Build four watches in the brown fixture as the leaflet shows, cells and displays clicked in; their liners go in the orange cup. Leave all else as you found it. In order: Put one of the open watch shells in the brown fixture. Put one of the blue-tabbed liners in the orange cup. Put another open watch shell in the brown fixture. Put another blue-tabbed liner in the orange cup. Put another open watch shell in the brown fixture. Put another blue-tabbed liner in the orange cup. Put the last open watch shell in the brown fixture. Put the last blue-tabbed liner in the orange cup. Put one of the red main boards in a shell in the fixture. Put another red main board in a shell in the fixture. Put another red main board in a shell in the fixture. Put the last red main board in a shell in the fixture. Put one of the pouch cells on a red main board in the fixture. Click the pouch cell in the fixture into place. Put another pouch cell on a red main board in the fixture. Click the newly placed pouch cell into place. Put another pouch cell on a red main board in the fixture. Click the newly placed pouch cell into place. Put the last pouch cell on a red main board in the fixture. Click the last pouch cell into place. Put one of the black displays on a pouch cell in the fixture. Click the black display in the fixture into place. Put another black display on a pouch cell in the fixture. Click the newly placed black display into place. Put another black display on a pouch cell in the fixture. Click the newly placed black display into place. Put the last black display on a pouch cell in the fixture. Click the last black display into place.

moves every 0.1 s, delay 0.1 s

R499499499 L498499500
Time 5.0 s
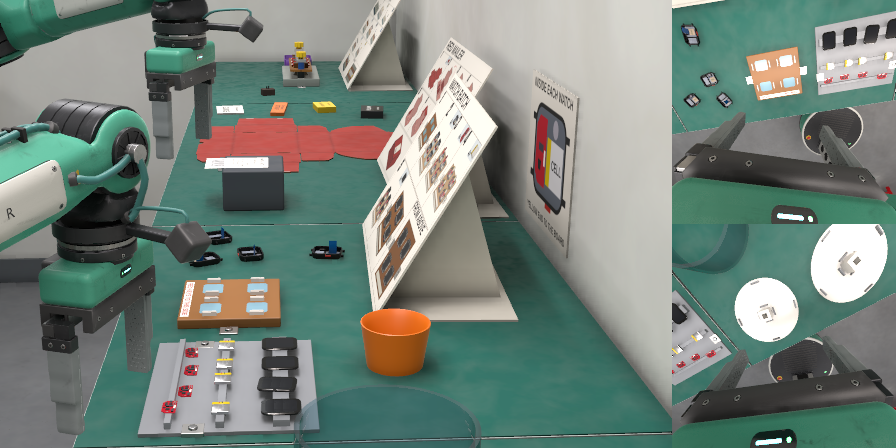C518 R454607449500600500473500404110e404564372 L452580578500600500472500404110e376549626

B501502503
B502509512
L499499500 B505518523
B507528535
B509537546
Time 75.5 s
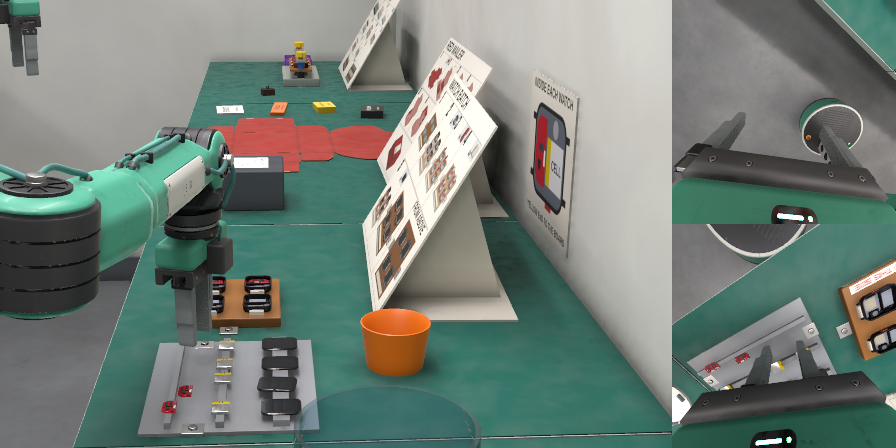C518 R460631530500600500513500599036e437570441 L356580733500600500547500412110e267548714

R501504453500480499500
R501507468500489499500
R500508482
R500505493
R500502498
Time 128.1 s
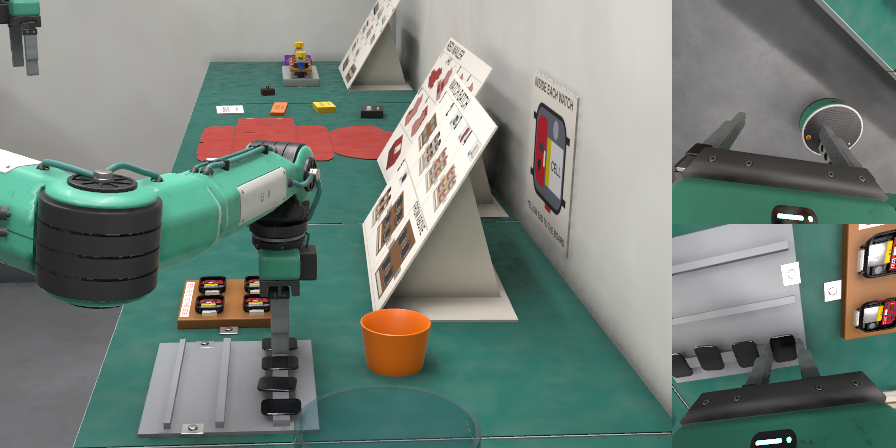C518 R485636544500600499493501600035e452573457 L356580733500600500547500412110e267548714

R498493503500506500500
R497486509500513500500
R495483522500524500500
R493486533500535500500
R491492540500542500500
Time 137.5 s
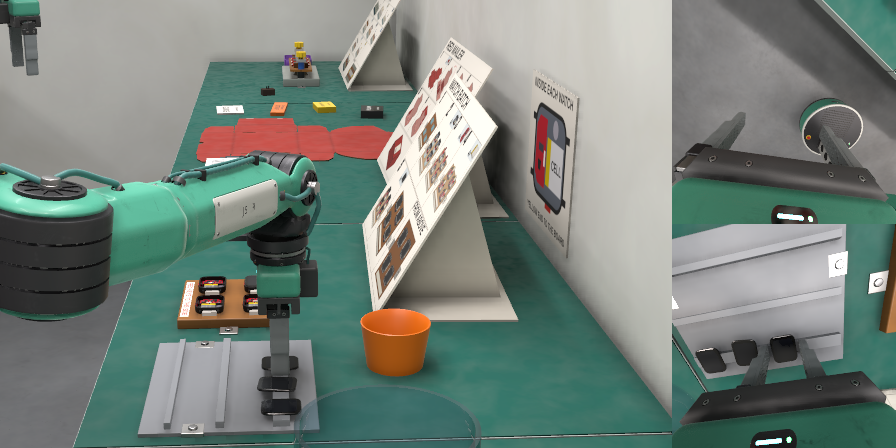C518 R486636530501600499493501600044e444572448 L356580733500600500547500412110e267548714

hold
hold
R500501500
hold
R500501500500500500495
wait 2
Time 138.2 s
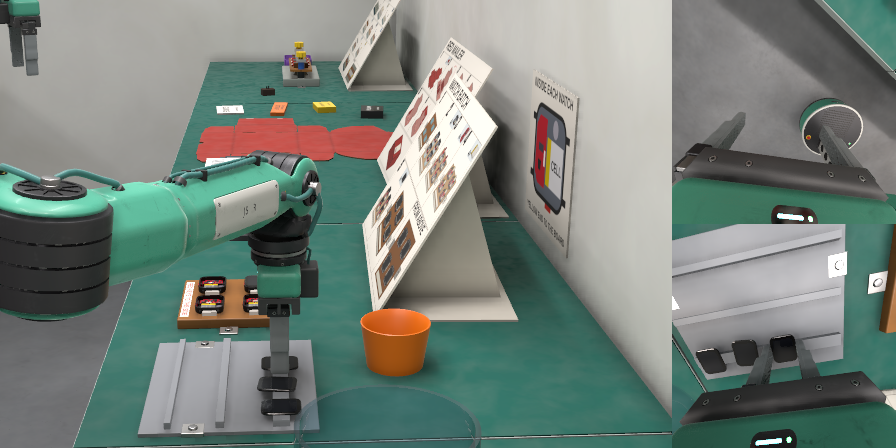C518 R486636530500600499493501600035e444572448 L355580733500600500547500412110e267548714

hold
R497493504501504499500
R494486512501510500500
R487484528500523500500
R480487544499536501500e525499528
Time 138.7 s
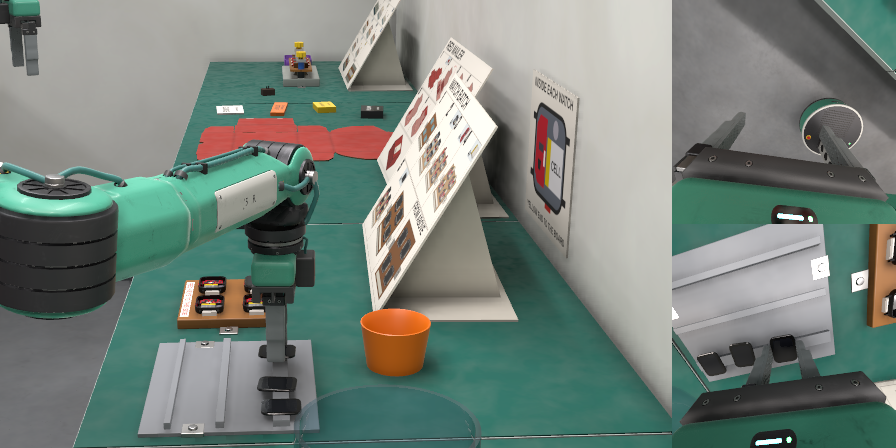C518 R483632536500600500511500599035e446572450 L355580733500600500547500412110e267548714

R476492553499543500500
R475496555500544500500
R475498555501545500500
R475498555500545501500
R475498555500546501500e525506552
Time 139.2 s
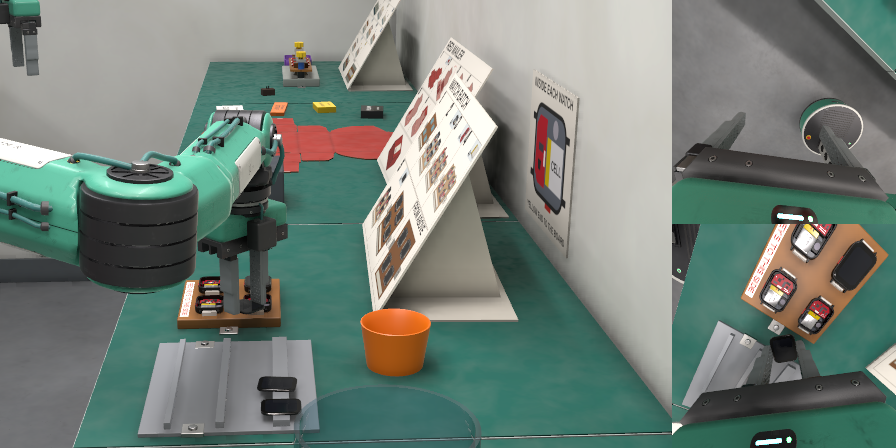C518 R470630565500600499579500561035e461574473 L356580733500600500547500412110e267548714

R476499554500544500500e522503553
R478499551500537500500
R480501545501528500500
R485503532501516500500
R491505518
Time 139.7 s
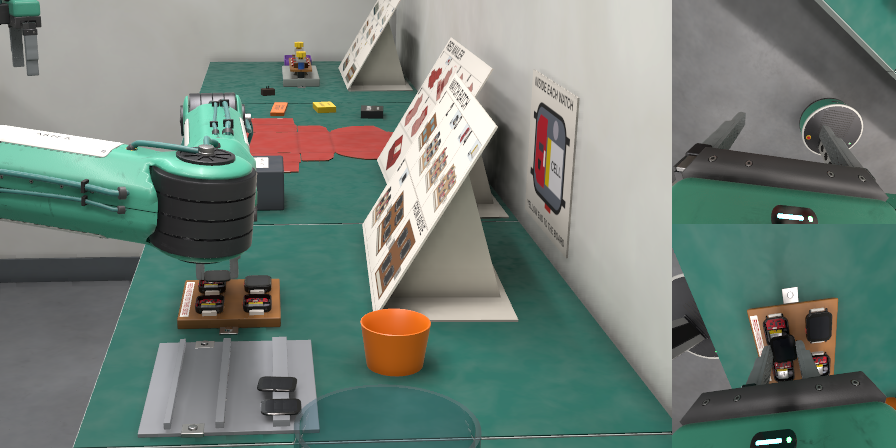C518 R460630590500600499600500508035e469577498 L356580734500600500547500412110e267548714

R496503507
hold
hold
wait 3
R500499498
hold
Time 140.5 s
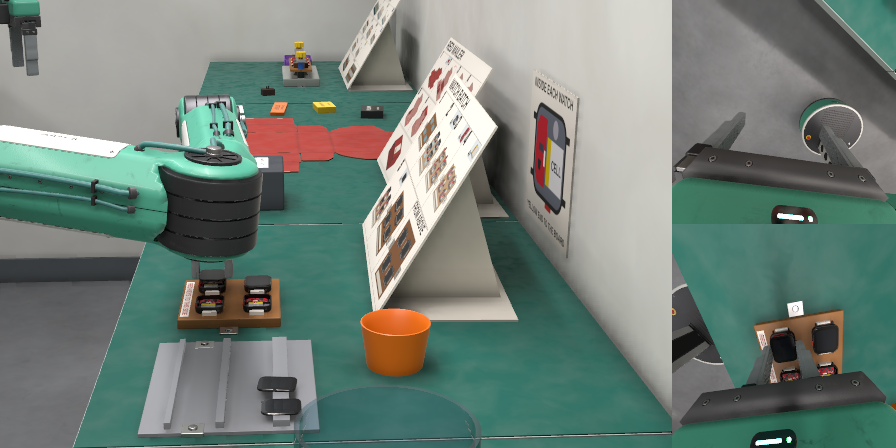C518 R459631592500600500600500507035e470578500 L355580734500600500547500412110e267548714

hold
hold
R499502498
R499504498
R500505499
R500504499
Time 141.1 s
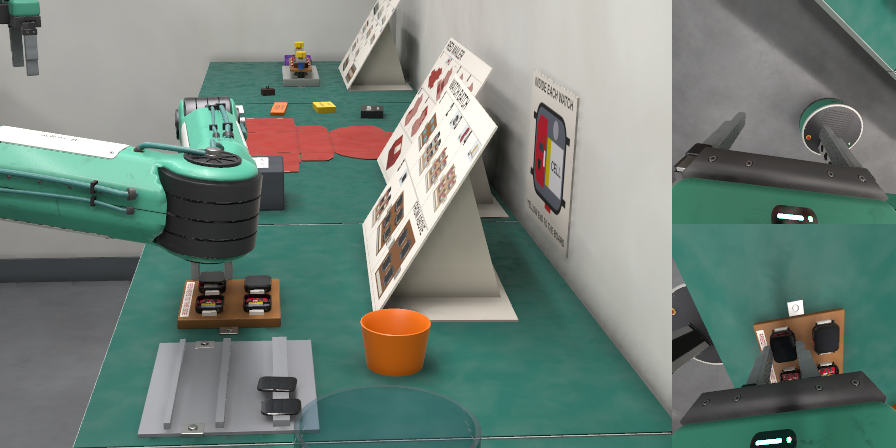C518 R459633592500600500600500507035e470578500 L355580734500600500547500412110e267548714

hold
R499500499500500500510
R499500499500500500509
R500499499
R500496499
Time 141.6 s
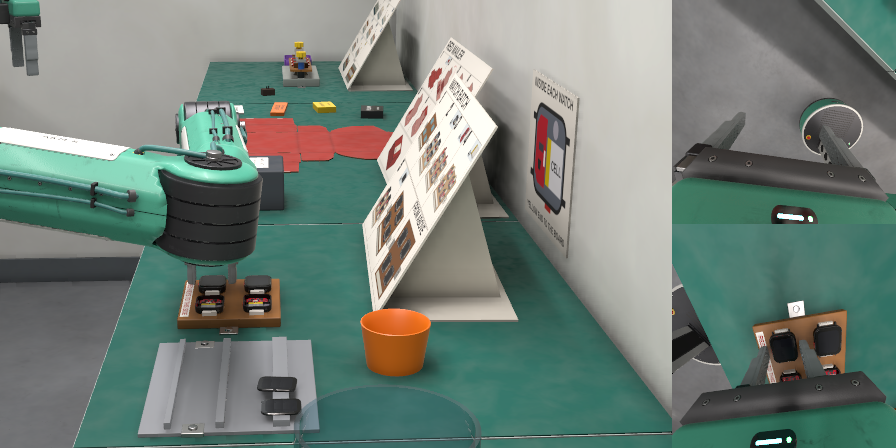C518 R459634592500600499600500507044e470579500 L356580734500600500547500412110e267548714

R500493499
hold
hold
hold
R499499499500500500470
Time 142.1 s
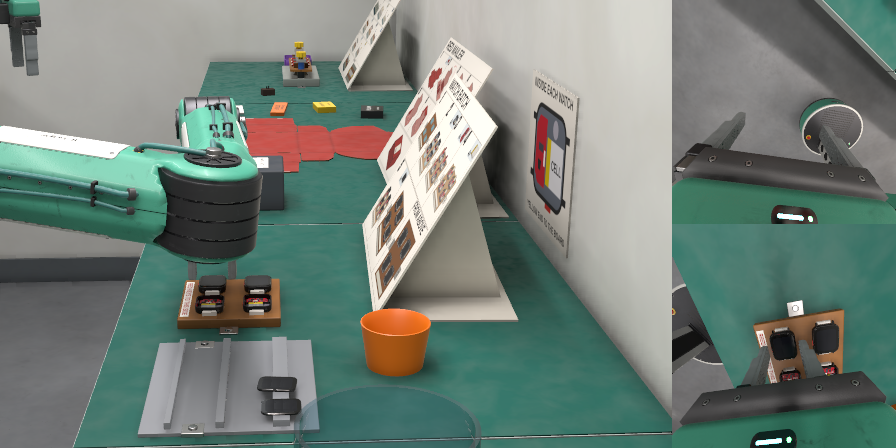C518 R459632592500600500600500507044e470578500 L356580734500600500547500412110e267548714

hold
hold
hold
R500502499
R500505499
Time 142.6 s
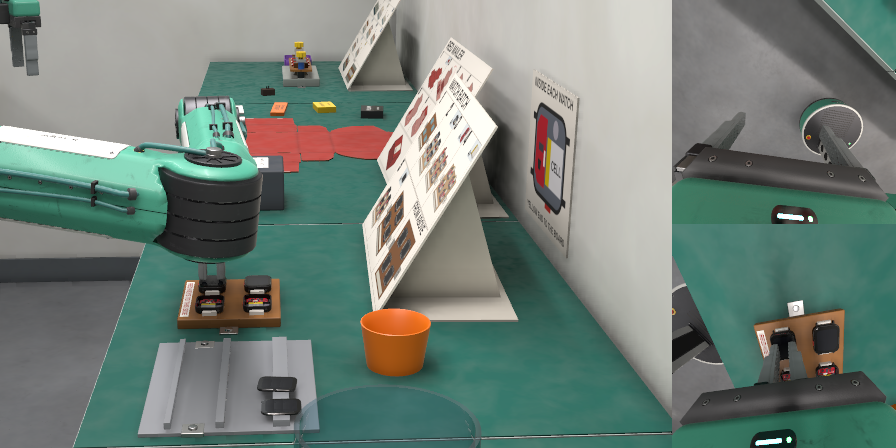C518 R459632592500600499600500507014e470578500 L355580734500600500547500412110e267548714

R500508499
R500510498
R500513498
hold
R500512498
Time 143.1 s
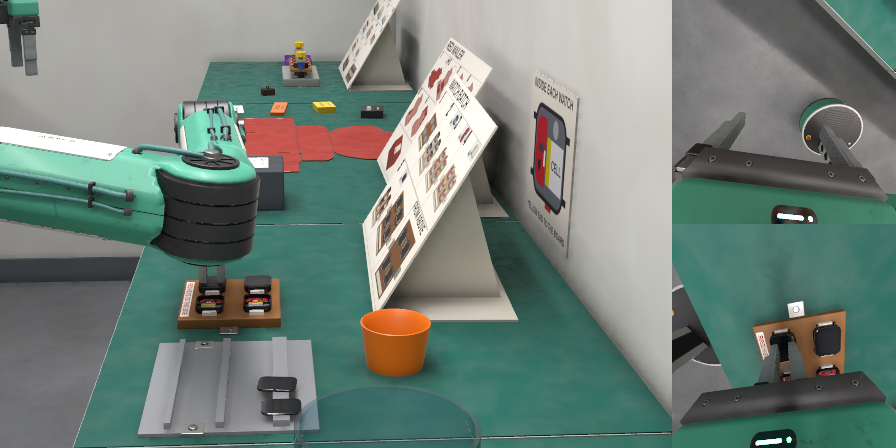C518 R459633592501600500600499507014e469579500 L355580733500600500547499412110e267548714

hold
hold
R500501498
R501491496500499500500
R505489483500494500500e498490483
R509491467500487500500
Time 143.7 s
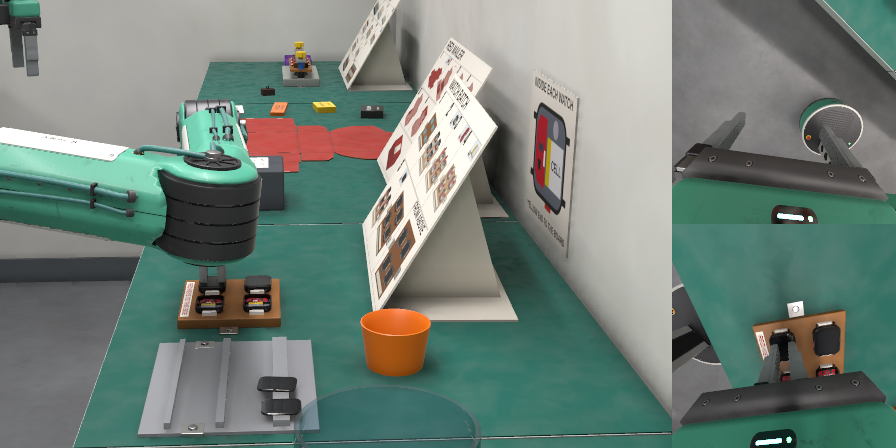C518 R459631591500600500600500509014e469577497 L356581734500600500547500412110e267548714

R514496453500477500500
R517499447500470500530
R519500444500467500500
R519500444500467500500
R518499444500466500500e474490451
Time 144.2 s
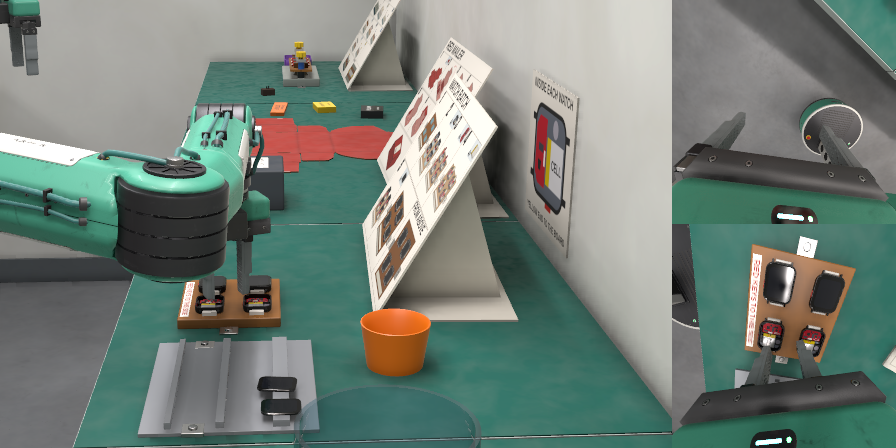C518 R468630566500600499584500554044e460575470 L356580733500600500547500412110e267548714

R518499444500466499500
R518499444500466499500
R518501444500466500500
R519500445500466500500
R519500446500468500500
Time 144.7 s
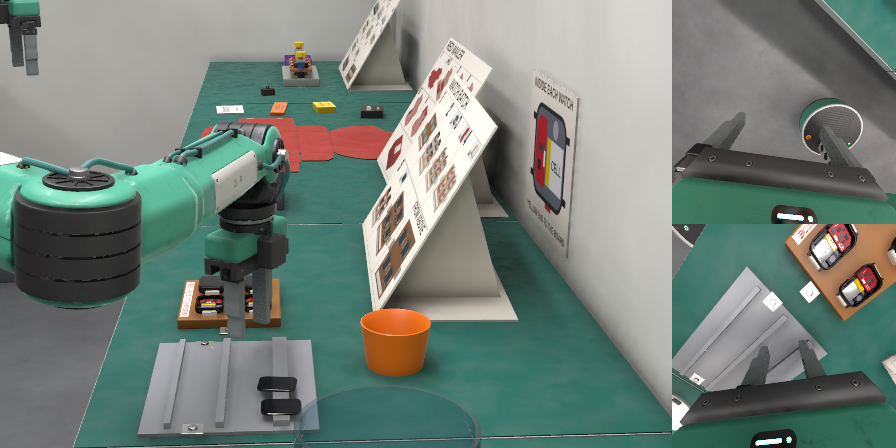C518 R478630536500600500537500593044e444571447 L355580733500600500547499412110e267548714

R517501449500475499500
R514504455500483499500
R510506469500491500500
R506507483
R502505493
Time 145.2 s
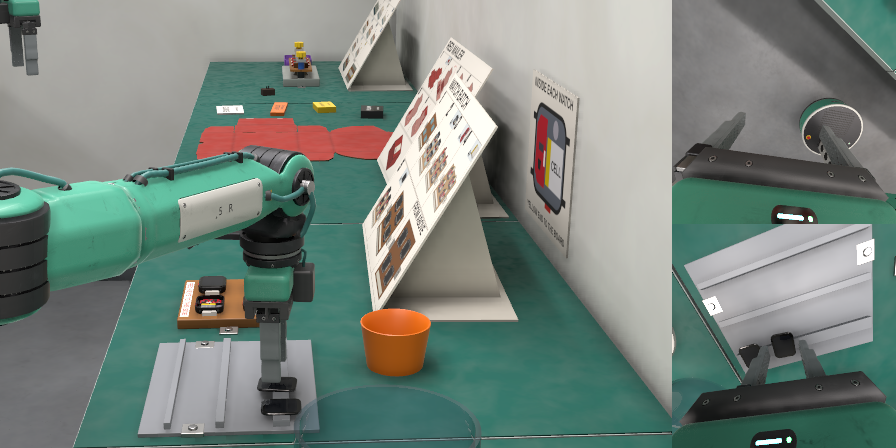C518 R486632514500600500505500600044e433570438 L355580733500600500547500412110e267548714

hold
hold
hold
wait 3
R499499501
hold
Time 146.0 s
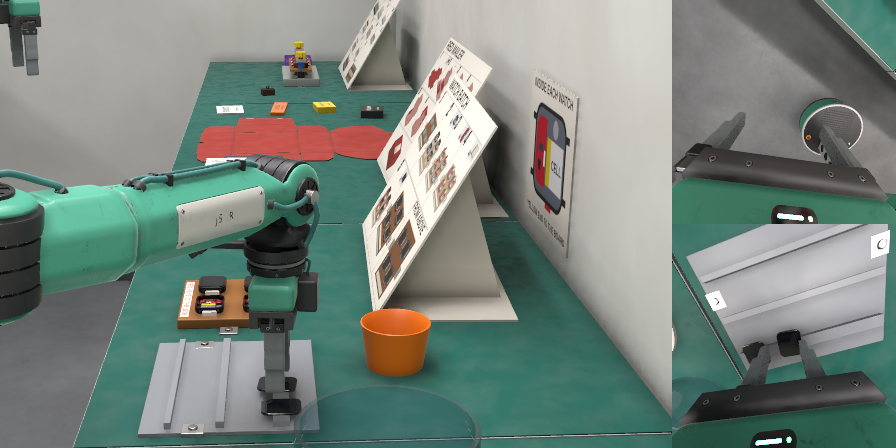C518 R486633513500600500505500600044e433570438 L356580733500600500547500412110e267548714

hold
hold
R499502503
R498505505500499499500
R498507505
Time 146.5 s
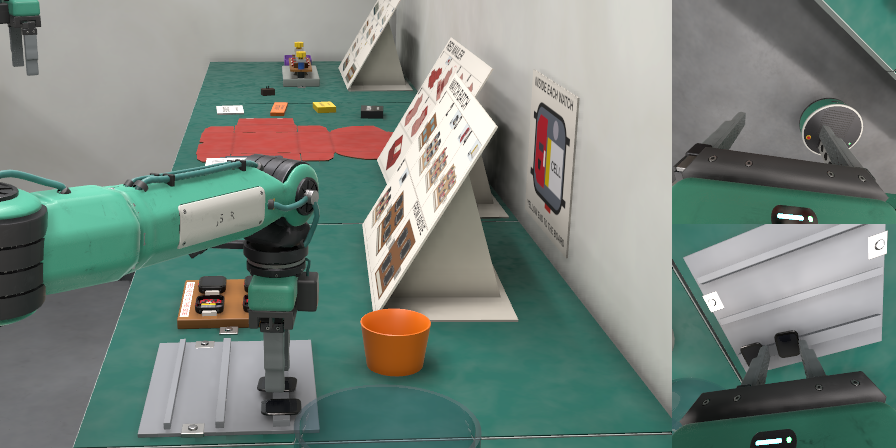C518 R486634514500600500505500600044e433570438 L356580733500600500547500412110e267548714

R499506503
R499504501
hold
R499501500500500500488
hold
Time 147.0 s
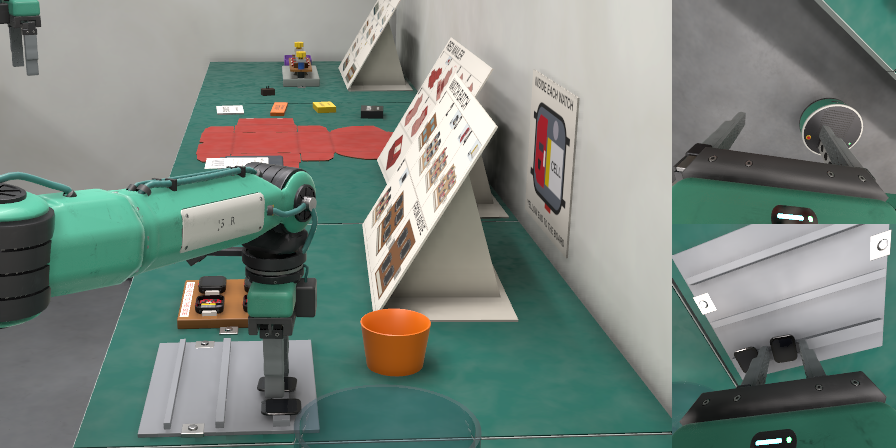C518 R486636515501600499504501600041e434570439 L356580733500600500547500412110e267548714

hold
hold
hold
R499500500500500500495
hold
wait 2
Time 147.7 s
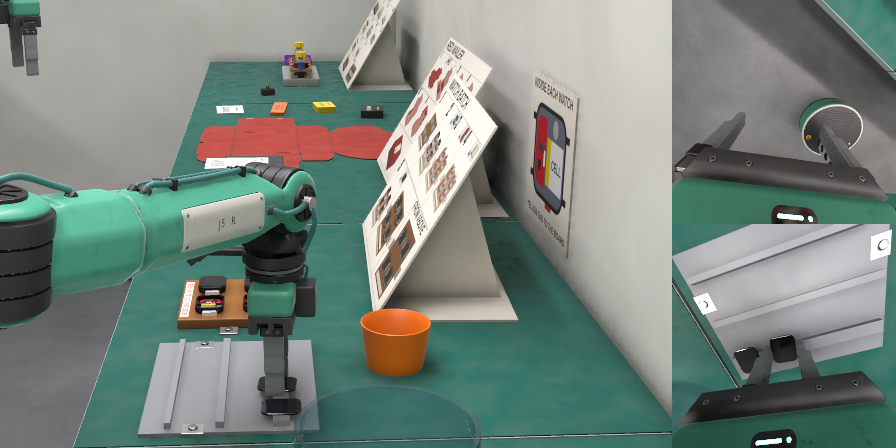C518 R486636516501600499504501600035e434570439 L356580733500600500547500412110e267548714

R498492506501506500500
R496484515501514500500
R494483534500528501500e522498518
R491487552500542501500
R490493562499548501500
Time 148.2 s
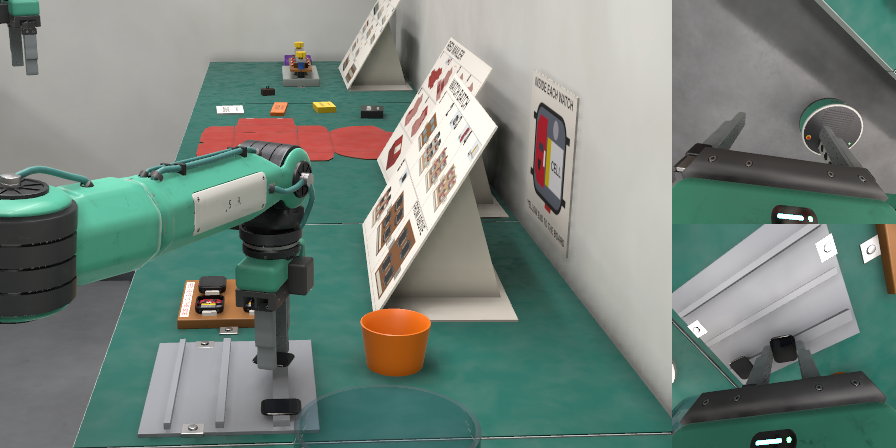C518 R483630529500600500541500591035e442570446 L355580733500600500547500412110e267548714

R489497564500550500500
R489498563500550500500
R488498561501549500500e533506550
R489498559501544500500e530502552
R491499555501537500500
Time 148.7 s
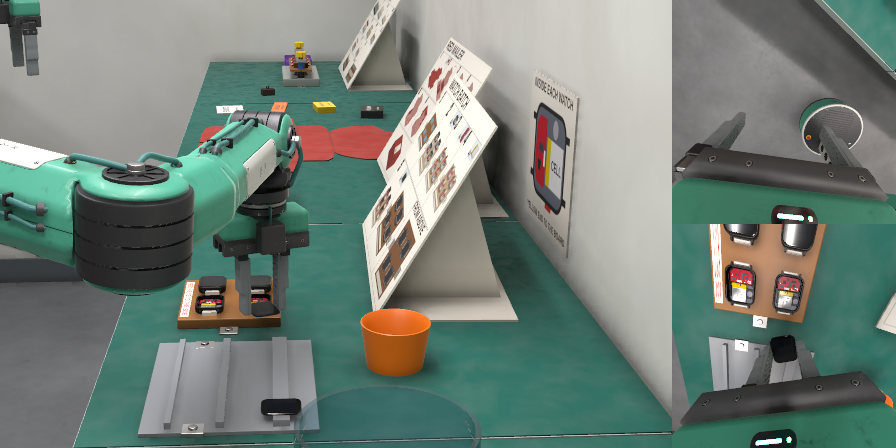C518 R478630563500600499596500526035e461573471 L356580733500600500547500412110e267548714

R493503540500523500500
R495504523
R498503509
R499501502501500500500
hold
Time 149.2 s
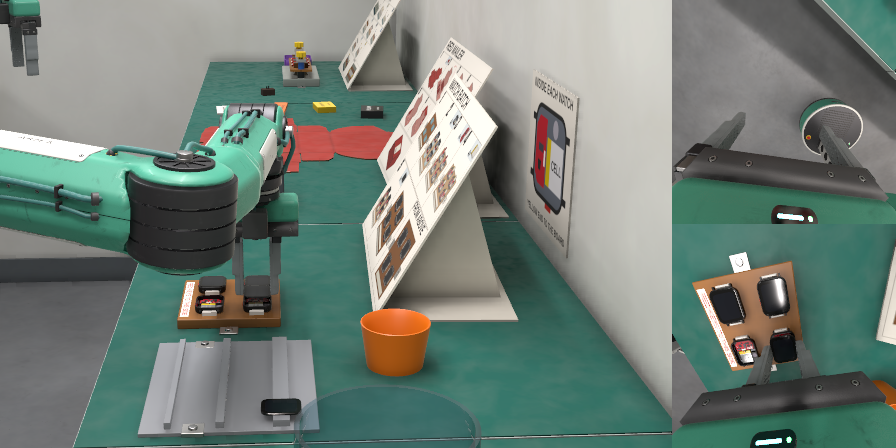C518 R476631575500600499600500506035e465575483 L356580734500600500547500412110e267549714

hold
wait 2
R500499498
R500499497
hold
hold
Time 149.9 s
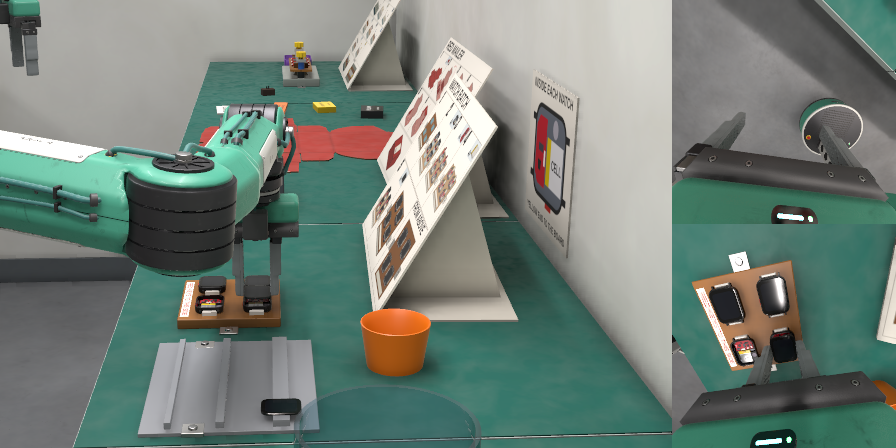C518 R476631575500600499600500506035e465575482 L356580734500600500547500412110e267548714

hold
R500503499500501500500
R500505499
R499506499500501500500
R499504499
R499502498
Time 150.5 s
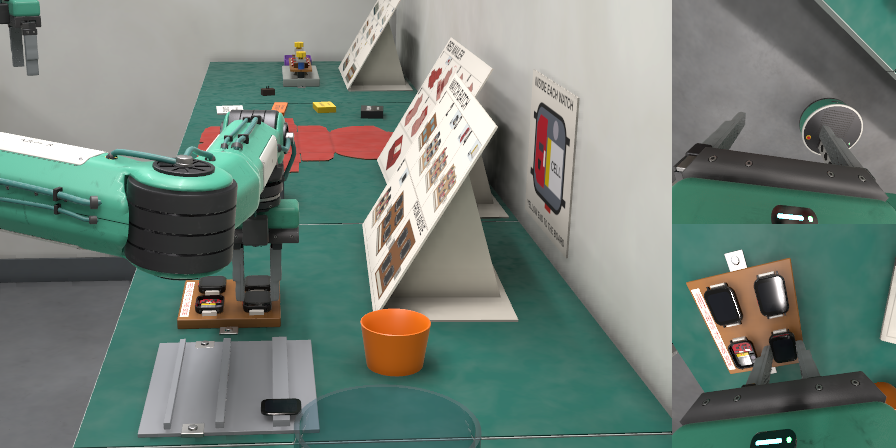C518 R476633575500600499600500505035e465576482 L356580734500600500547500412110e267548714

R500501498500500500510
R500501499500500500509
hold
R499499499
R499498499
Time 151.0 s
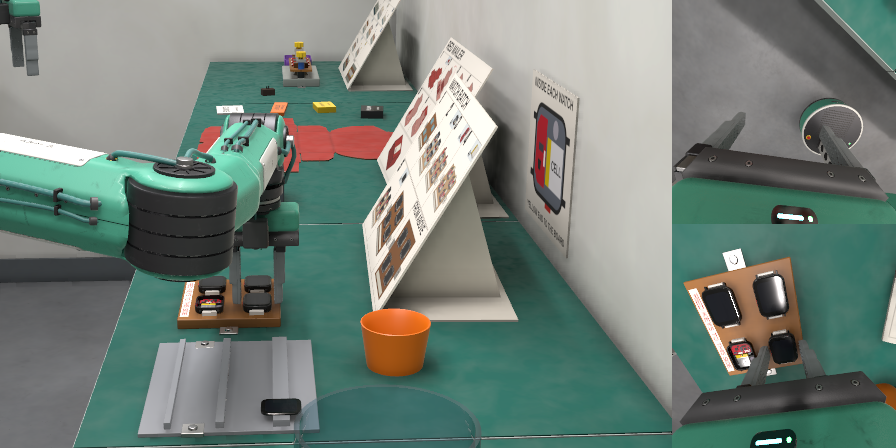C518 R476634574500600499600500505044e465576482 L356580734500600500547500412110e267548714

R499495499
R500493499
hold
hold
hold
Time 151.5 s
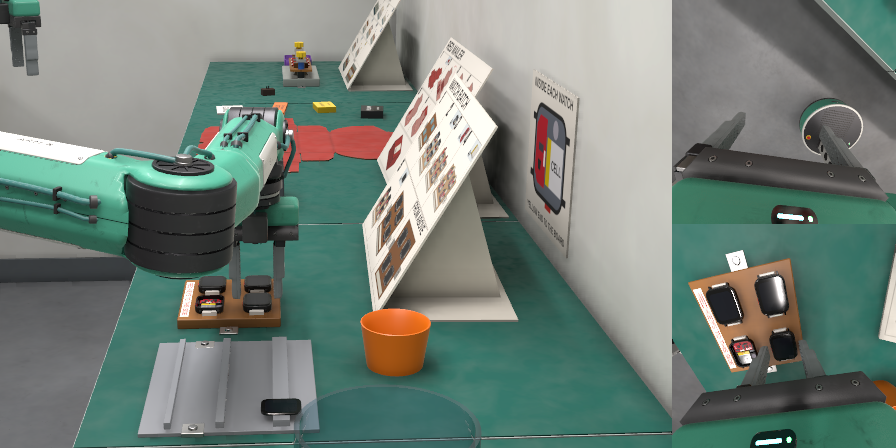C518 R476632574500600499600500505044e465576482 L356580734500600500547500412110e267548714

R499499499500500500470
hold
hold
hold
R500502499
R500505499
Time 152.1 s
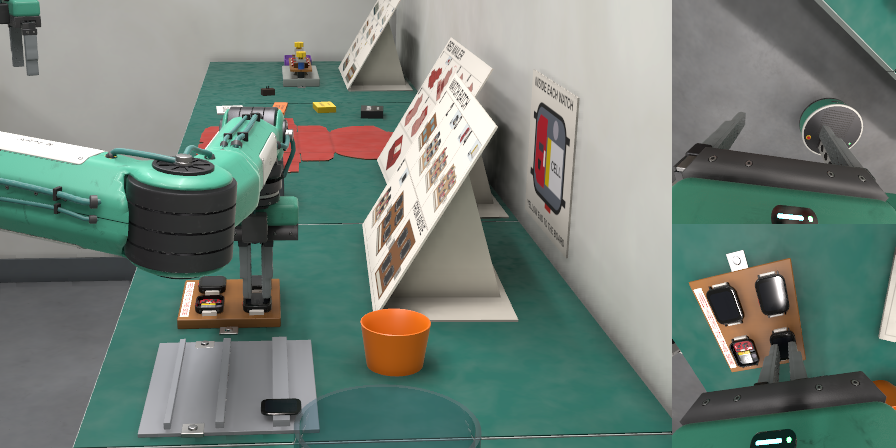C518 R476632574500600499600500505014e465576482 L356580734500600500547500412110e267548714

R500508499
R499511499
R499513499
R499513499
hold
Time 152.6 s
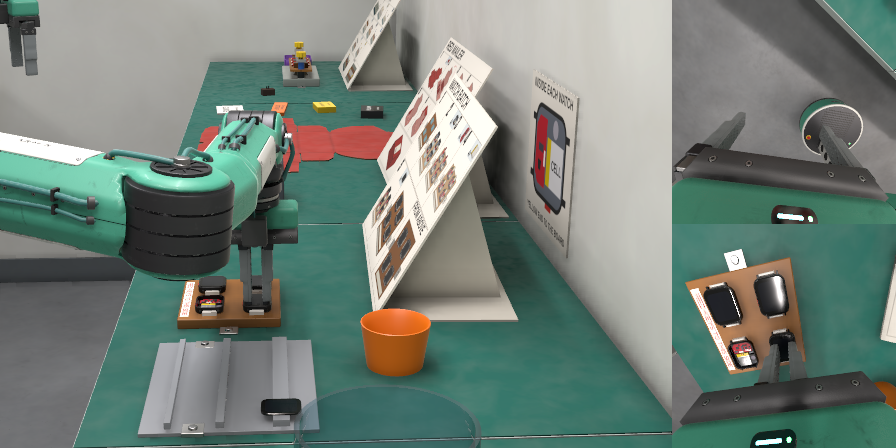C518 R476633574501600500600499505014e465576482 L355580733500600500547499412110e267548714

hold
R499502499
R500492496
R502490481
R504492463
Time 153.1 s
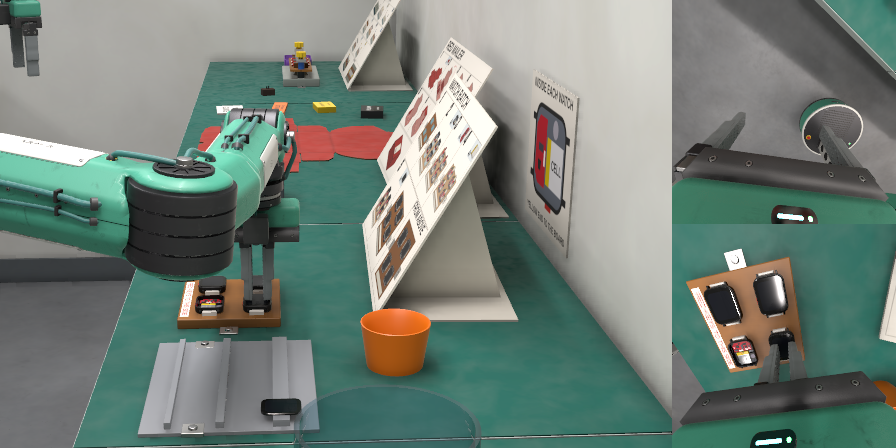C518 R476631572500600499600500505014e464576480 L356581734500600499547499412110e267548714

R506497448e479494456
R509499441501500500538e473492451
R510499438e469493451
R509500438500499500500e467494454
R509500438e466494459
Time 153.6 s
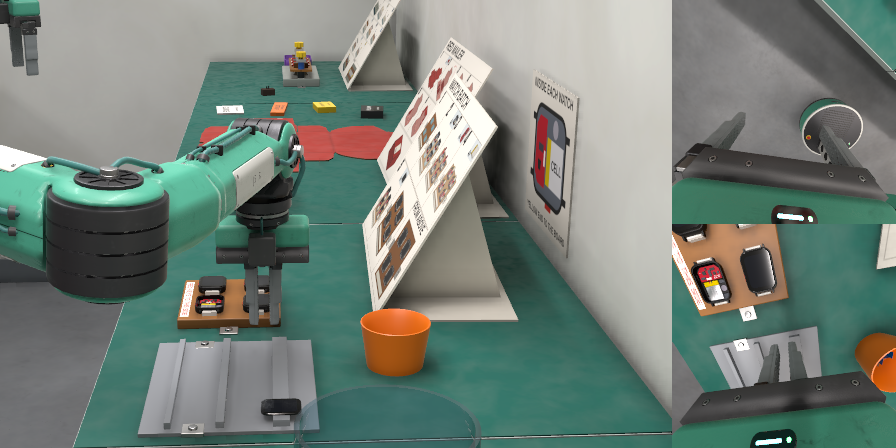C518 R481631542500600500600500506014e450572454 L356580733500600500547500412110e267548714

R509500438e465492462
R509500439
R509499439
R509501443
R508503449
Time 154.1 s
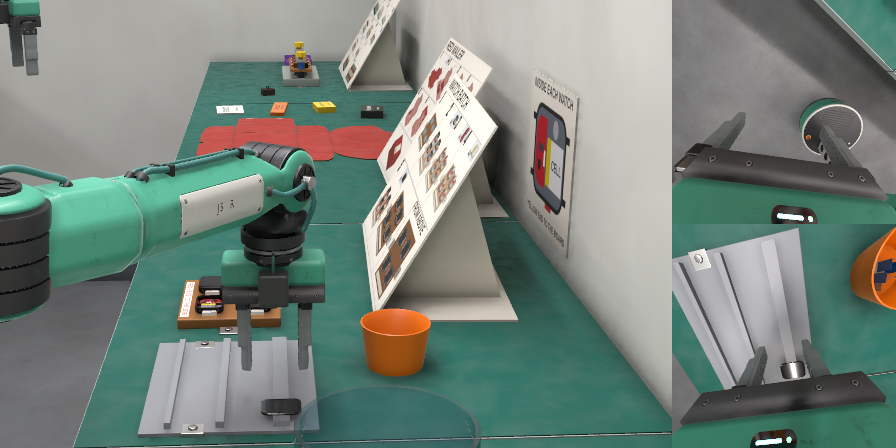C518 R486631510500600500600500506052e430568436 L356580733500600500547500412110e267548714

R505506465
R503507479
R501505491
R500501497
hold
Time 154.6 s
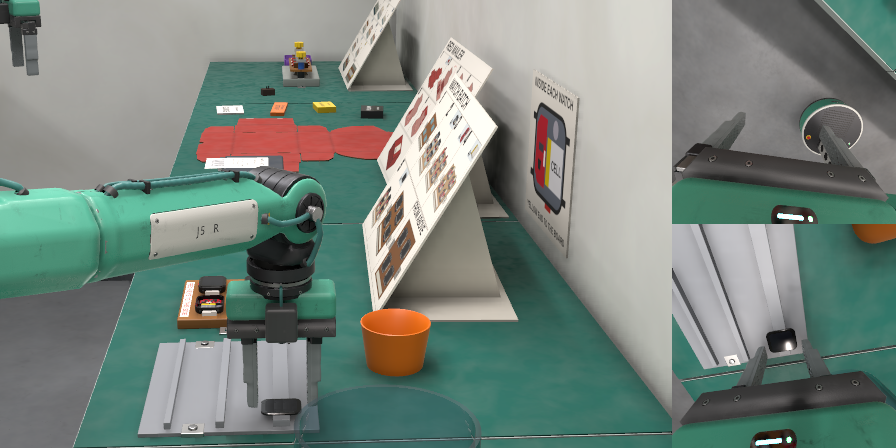C518 R488633499500600499600500506052e425568432 L356580733500600500547500412110e267548714

hold
hold
hold
R499499501
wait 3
R498502502500499500500
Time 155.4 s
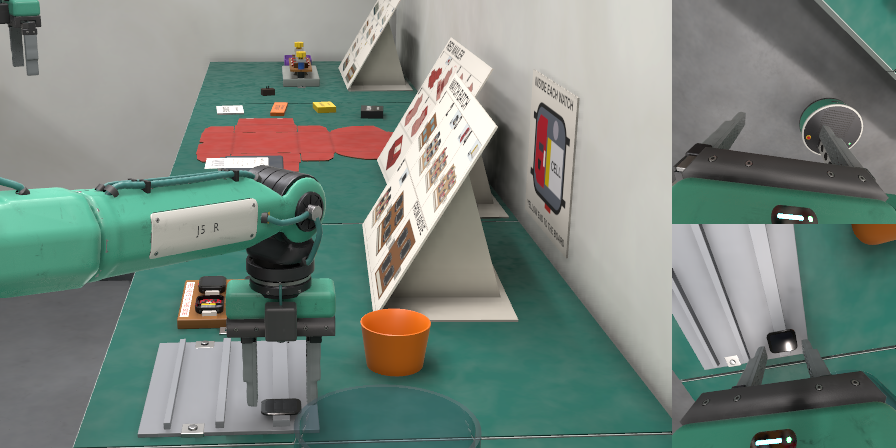C518 R488633500500600499600500506052e425568432 L356580733500600500547500412110e267548714

R498504505
R498506505
R498506503
hold
hold
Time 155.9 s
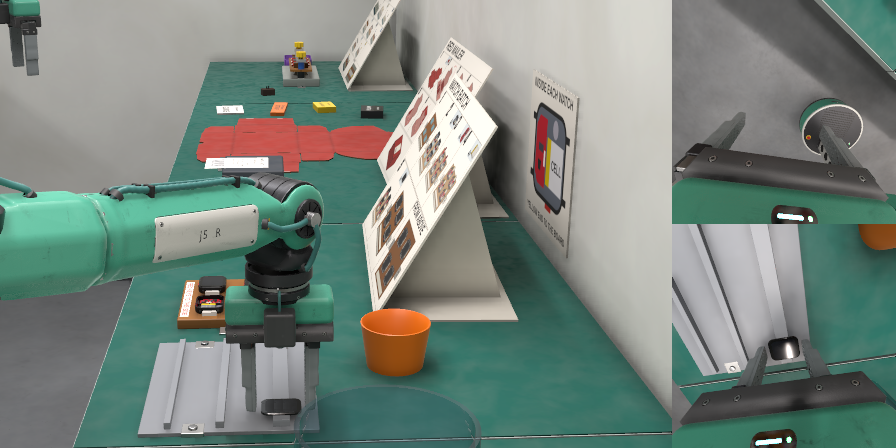C518 R487636502500600499600500507052e426568433 L356580733500600500547500412110e267548714

hold
R500499500500500500488
hold
hold
R499500499
R499500499500500499495
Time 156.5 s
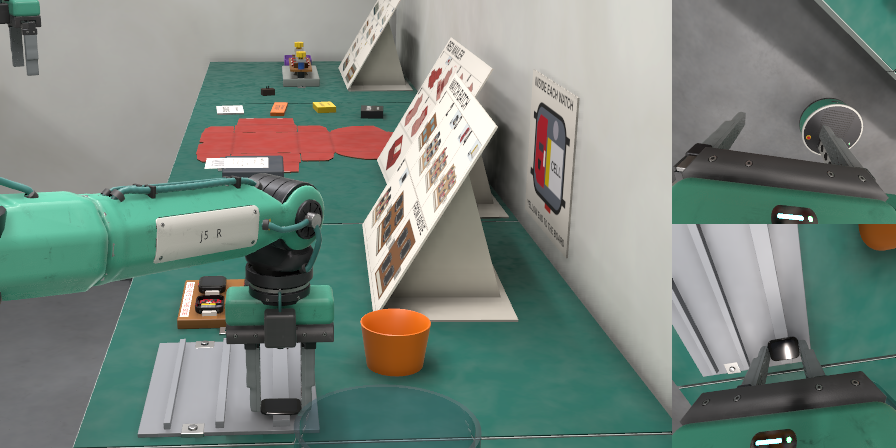C518 R487636502500600499600500507043e426568433 L356580733500600500547500412110e267548714

hold
hold
hold
hold
R496491506500504500500
R492484516500511501500
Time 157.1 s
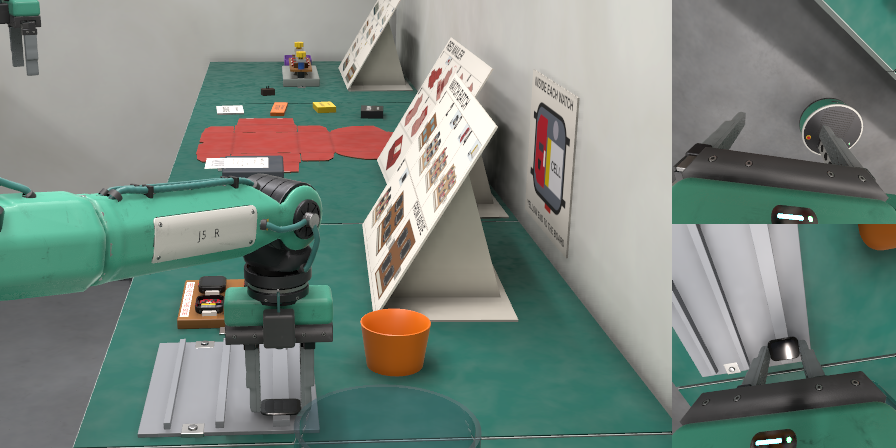C518 R487635502501600499600499505043e426568433 L356580733500600500547500412110e267548714

R486484535500524501500
R480489552500536500500
R476494561500541500500
R475497562501543500500e537504532
R475498562501545501500e538505536
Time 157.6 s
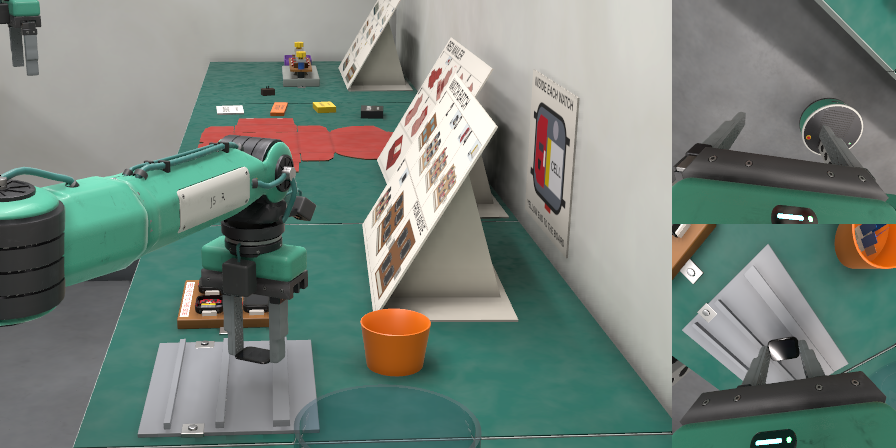C518 R477630529501600499584499446043e440571444 L356580733500600500547500412110e267548714

R475497562501545501500e539506542
R475498561500544501500
R476498561500543500500
R477499559501538500500
R479501553501529500500
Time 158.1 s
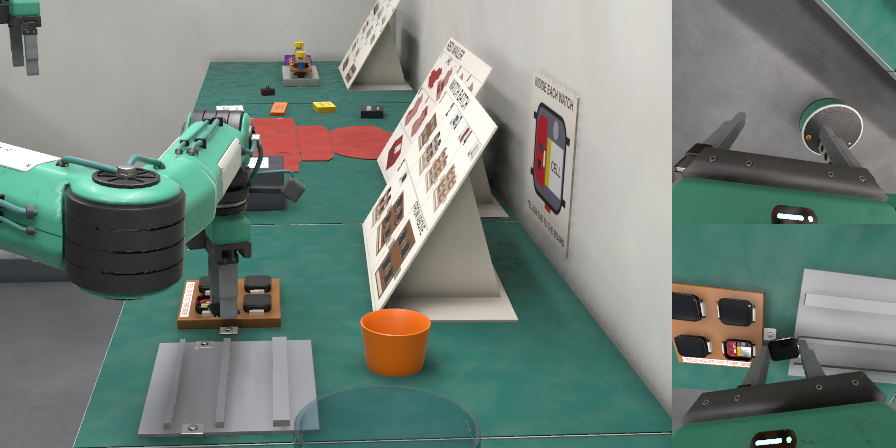C518 R465629558500600499528499404043e456574464 L356580734500600500547500412110e267548714

R484503538501517500500
R490504522
R496503509
R499501501500500500500
hold
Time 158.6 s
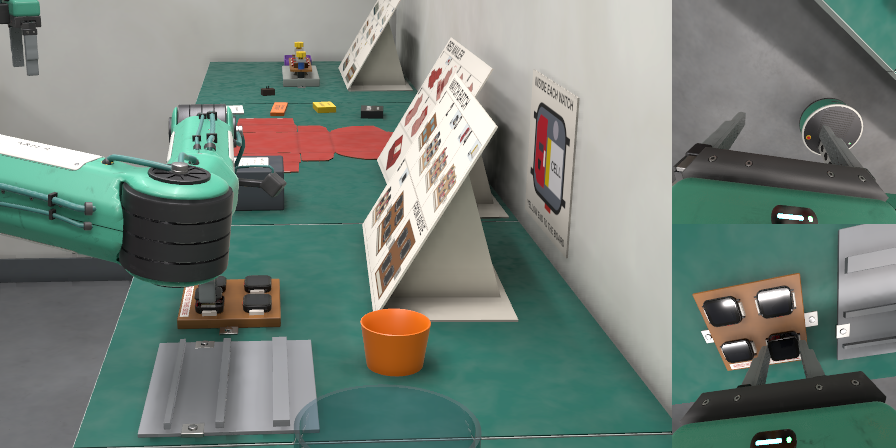C518 R460631573500600499508499400043e464577481 L356580734500600500547500412110e267548714

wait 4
R500499498
hold
hold
hold
R500502500
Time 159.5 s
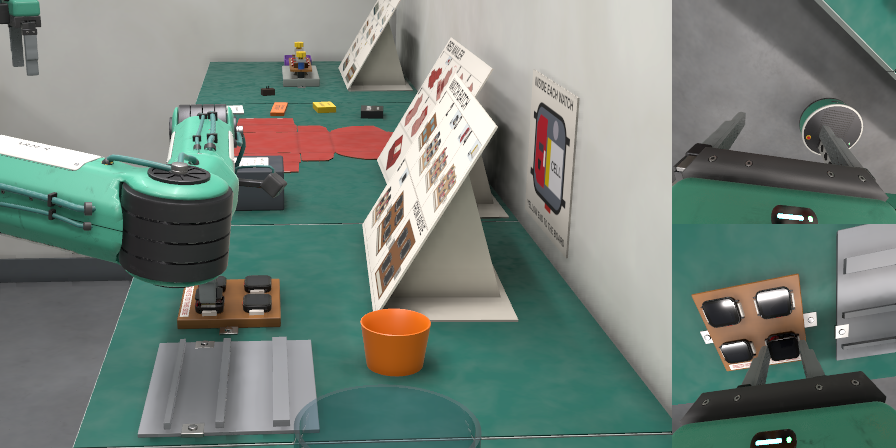C518 R460631573500600499508499400043e464577480 L356580734500600500547500412110e267548714

R500505500
R499505499e500500500
R499504499e500499499
hold
R500501499500500500510
